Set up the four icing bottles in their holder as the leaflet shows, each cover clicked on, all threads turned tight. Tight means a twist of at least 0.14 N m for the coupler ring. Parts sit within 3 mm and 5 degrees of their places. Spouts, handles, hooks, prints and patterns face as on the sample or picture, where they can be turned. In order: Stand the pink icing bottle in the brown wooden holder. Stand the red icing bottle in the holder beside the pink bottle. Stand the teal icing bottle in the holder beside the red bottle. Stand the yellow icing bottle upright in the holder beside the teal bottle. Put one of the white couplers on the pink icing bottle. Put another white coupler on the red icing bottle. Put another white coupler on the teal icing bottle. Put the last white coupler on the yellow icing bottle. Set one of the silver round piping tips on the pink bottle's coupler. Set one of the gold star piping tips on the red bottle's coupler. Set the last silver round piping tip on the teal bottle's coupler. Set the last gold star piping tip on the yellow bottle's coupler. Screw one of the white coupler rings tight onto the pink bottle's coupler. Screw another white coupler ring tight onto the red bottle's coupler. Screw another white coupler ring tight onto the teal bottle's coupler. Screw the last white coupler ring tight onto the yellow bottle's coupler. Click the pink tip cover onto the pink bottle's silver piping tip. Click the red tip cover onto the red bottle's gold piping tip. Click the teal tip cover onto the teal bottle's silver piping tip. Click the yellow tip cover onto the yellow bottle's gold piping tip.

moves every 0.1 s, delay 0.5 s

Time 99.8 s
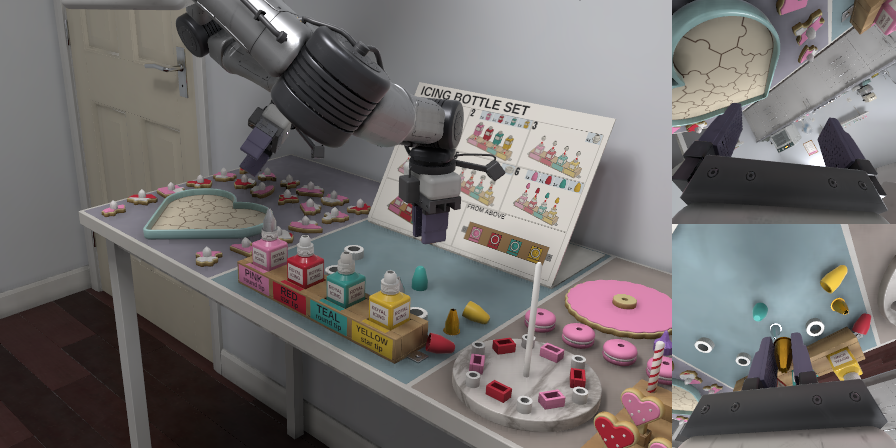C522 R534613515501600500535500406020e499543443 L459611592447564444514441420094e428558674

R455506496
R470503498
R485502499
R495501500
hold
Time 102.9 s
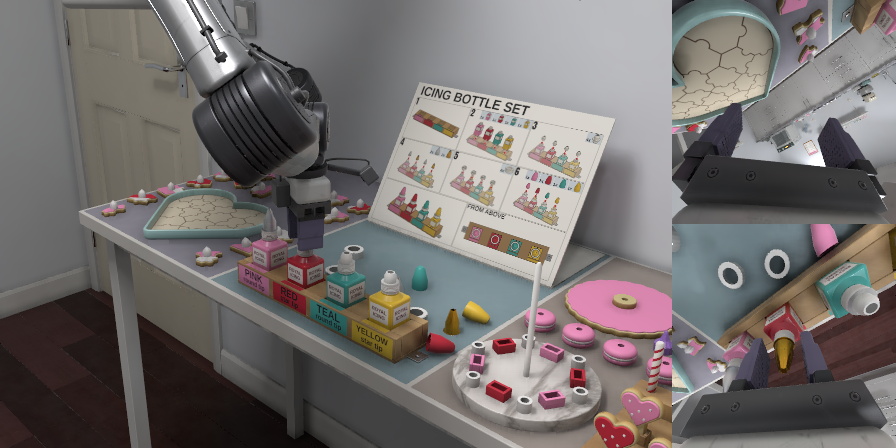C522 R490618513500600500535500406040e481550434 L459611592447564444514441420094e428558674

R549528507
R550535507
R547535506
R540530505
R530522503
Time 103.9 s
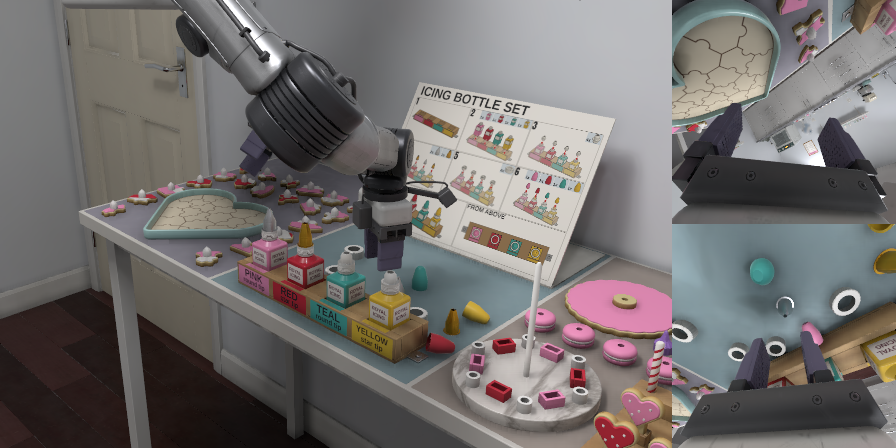C522 R524631517500600500534500406040e495551450 L459611592447564444514441420094e428558674

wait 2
R499507499
R499513499
R499519499
R500521500
R500517500
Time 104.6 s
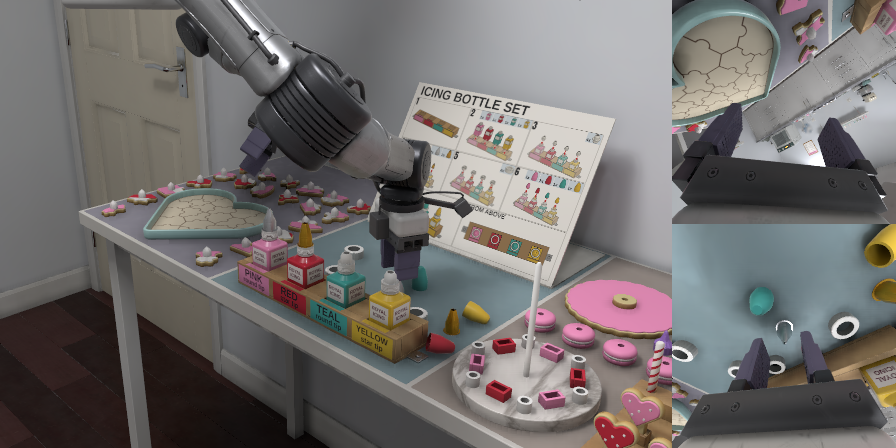C522 R528633518500600500535500406040e496552451 L459611592447564444514441420094e428558674

R500511500
R501505499499500500500
R500502500
hold
hold
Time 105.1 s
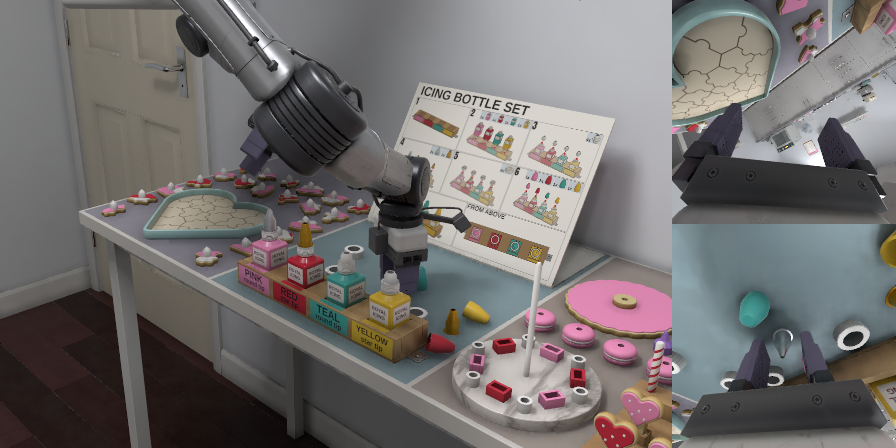C522 R527642517500600500534500406040e494555454 L459611592447564444514441420094e428558674

R500500500500500500476
hold
hold
hold
hold
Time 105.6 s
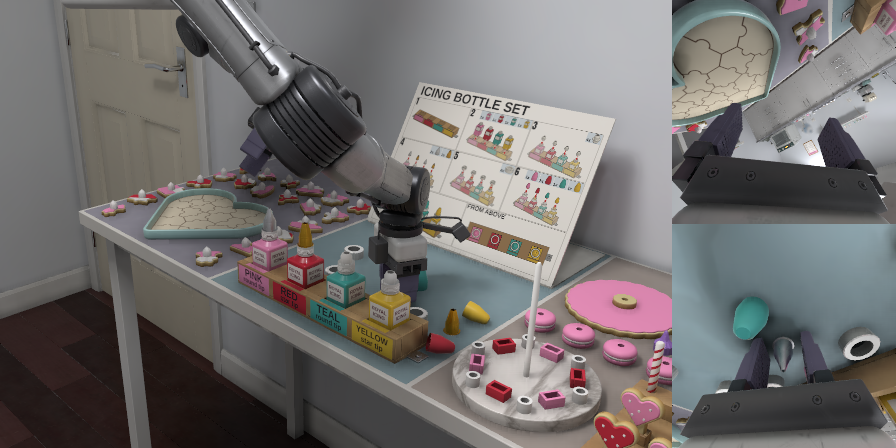C522 R527644517500600499534499406040e494556455 L459611592447564444514441420094e428558674

hold
hold
hold
R500498500500500500495
R500488500
R500476499
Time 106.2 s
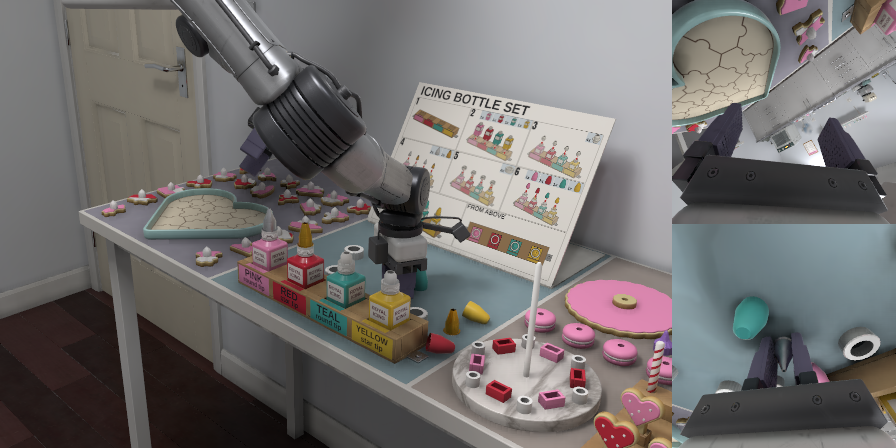C522 R527644517500600499534499406020e494556455 L459611592447564444514441420094e428558674

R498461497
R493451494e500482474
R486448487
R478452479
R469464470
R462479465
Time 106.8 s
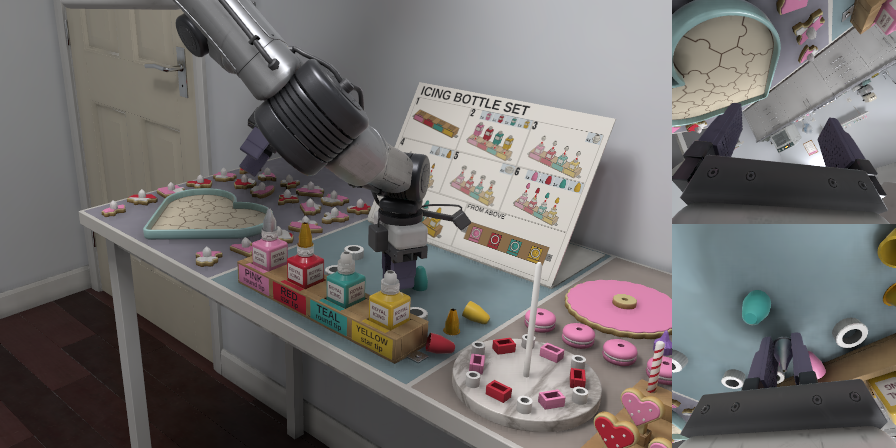C522 R527636517500600499534499406020e495554453 L459611593447564444514441420094e428558674

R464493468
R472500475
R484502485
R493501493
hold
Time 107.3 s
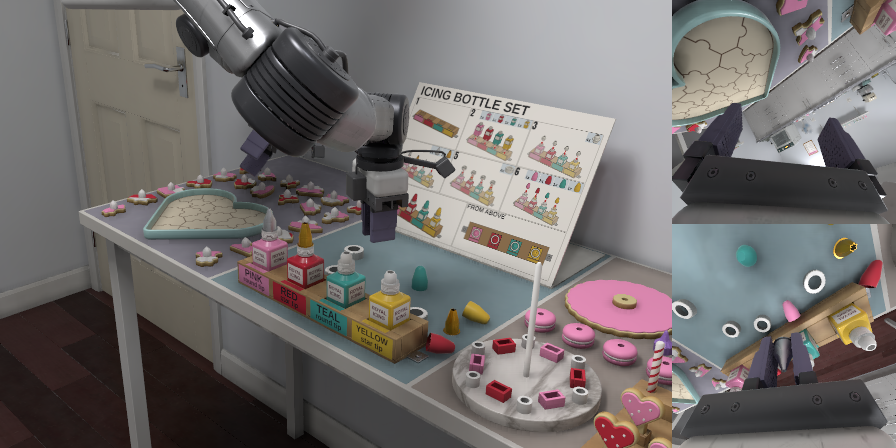C522 R514612505501600500535499406021e488541431 L459611592447564444514441420094e428558674

hold
hold
hold
hold
hold
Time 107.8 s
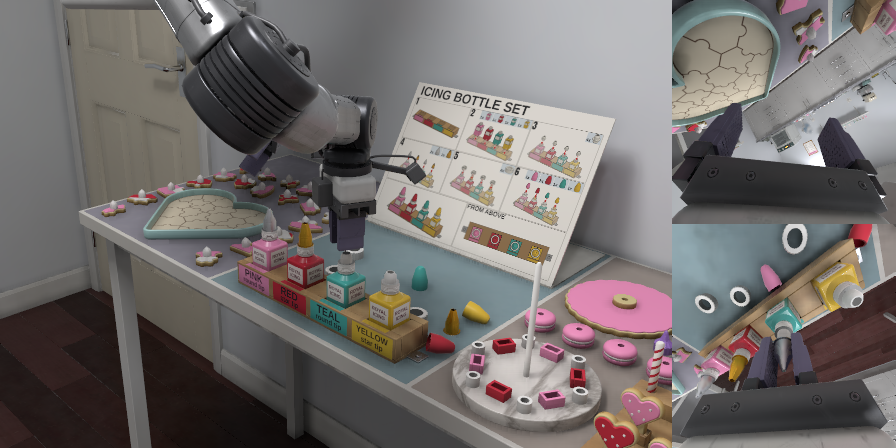C522 R506612497500600499534499406020e482539424 L459611592447564444514441420094e428558674

hold
R500508500
R500515500
R500515500501500500500
R500511499
hold
R500502500
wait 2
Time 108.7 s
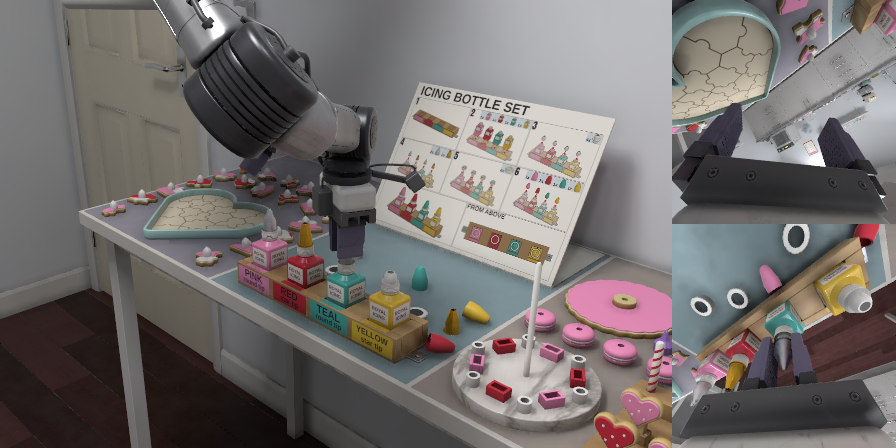C522 R506617497500600500534500406020e481541426 L459611593447564444514441420094e428558674

R500500500500500500520
hold
hold
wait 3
R500494500500504500500
R500483500500511500500
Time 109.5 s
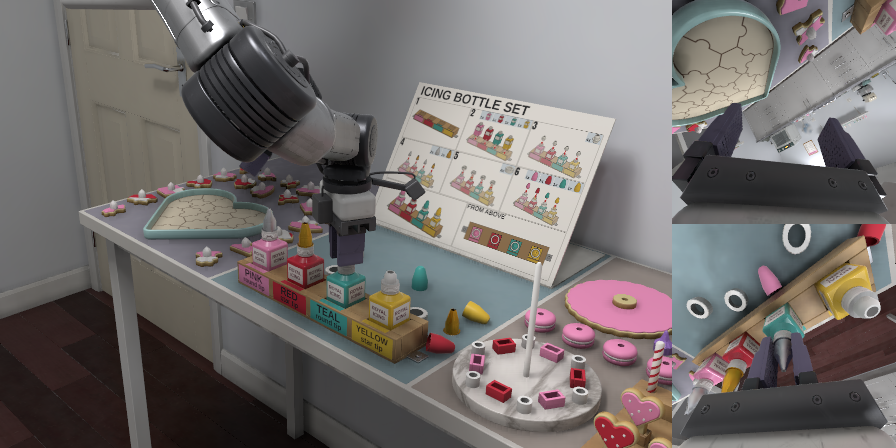C522 R506618497500600500534500406022e481541426 L459611592447564444514441420094e428558674

R510477499500524500500
R528479498500539500500
R541485497500549500500
R545491497500553500500
R543497496500555500500
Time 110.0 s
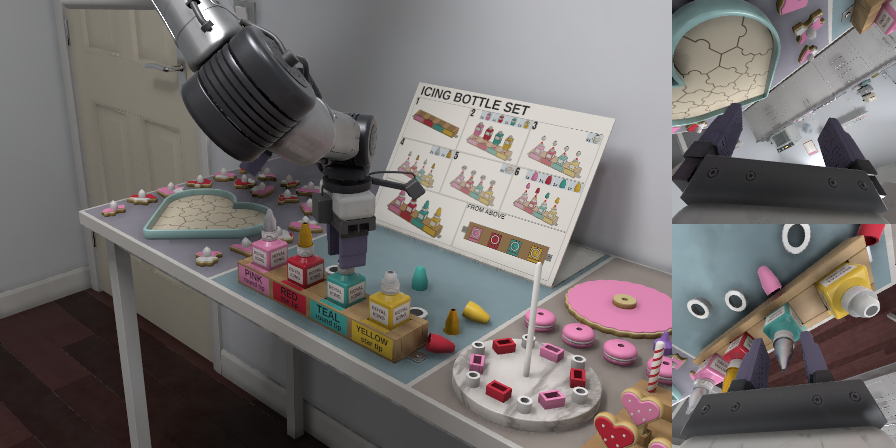C522 R506617497500600500530500405040e481540425 L459611593447564444514441420094e428558674

R542502496500555500500
R539510495500555500500
R535519494500554500500
R529531493500554500500
R523540492500554499500
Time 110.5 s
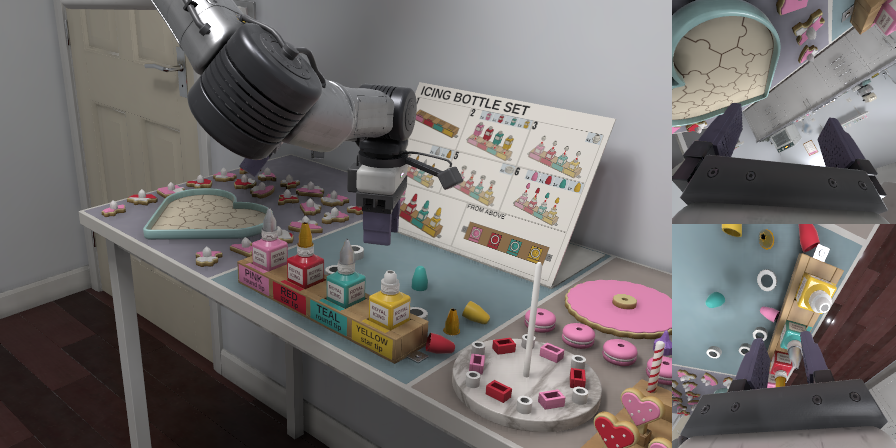C522 R523608496500600500453500412040e484542428 L459611592447564444514441420094e428558674

R516544493499548499500
R509541494499537499500
R505530496500523499500
R502516497500511499500
hold
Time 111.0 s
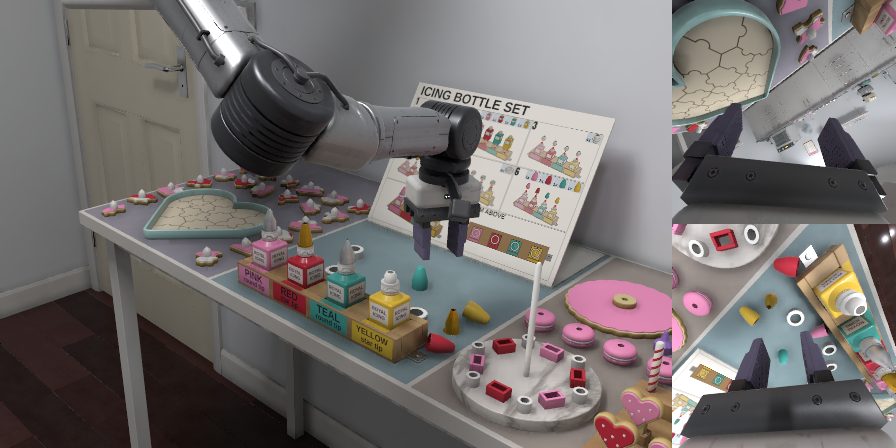C522 R542618493499600501400499494040e485552439 L459611592447564444514441420094e428558674

hold
R500500500
hold
hold
hold
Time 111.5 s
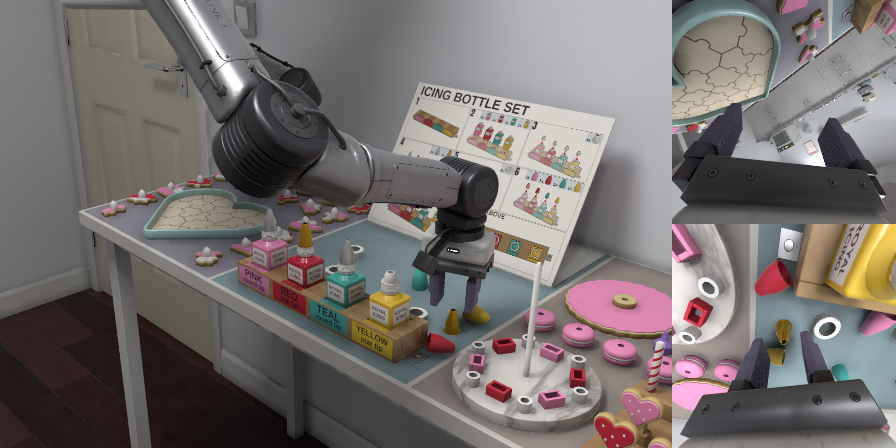C522 R546634490500600500409500542040e484558445 L459611592447564444514441420094e428558674

R499506500
R499513500
R499519501
R500521501
R500517500
R499511500
hold
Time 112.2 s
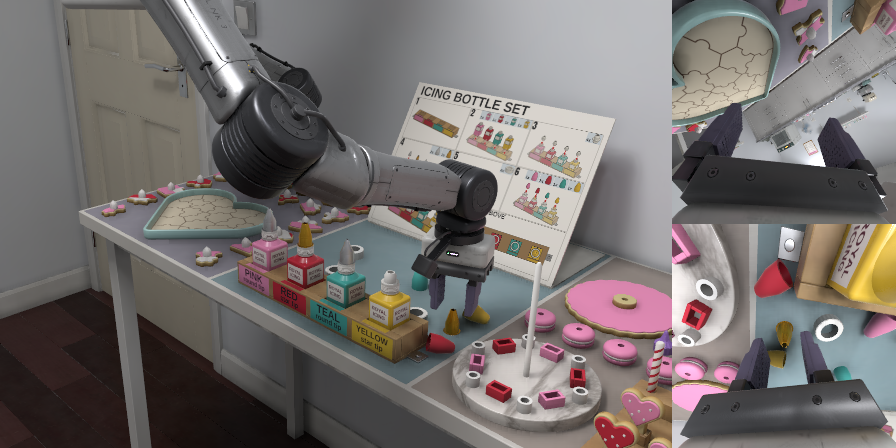C522 R546636490500600500409500542040e484559447 L459611592447564444514441420094e428558674

R500501500
R501500500
hold
R500500500500500500476
hold
